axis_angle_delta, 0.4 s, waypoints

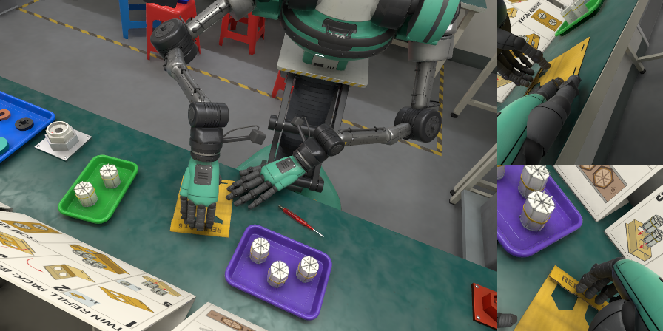R 589 -210 829, -12 -2 -99, 98 14 -12, 61, tips 15 9 124, 21 84 125, 4 86 126, -12 85 122, -28 87 109. L 464 -99 761, 15 -17 -97, -57 79 -22, 33, tips 55 -104 74, 26 -146 94, 4 -157 98, -18 -146 97, -40 -121 88. Base. Camera 994 -105 1470, -65 -5 -75, -20 97 11

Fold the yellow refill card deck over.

right position: 1.3 0.1 2.7; rotation: 0.28 -0.96 0.00 0.7; gripper: 6.0; thumb: -0.1 0.0 0.0; index: 0.0 0.0 0.0; middle: 0.0 0.0 0.0; ring: 0.0 0.0 0.0
left position: -0.1 0.2 -1.3; rotation: 0.76 0.65 0.01 4.4; gripper: 1.6; thumb: 0.0 0.0 0.0; index: 0.1 0.7 0.7; middle: -0.1 1.4 1.4; ring: 0.0 0.2 0.1; little: -0.1 -0.2 -0.3
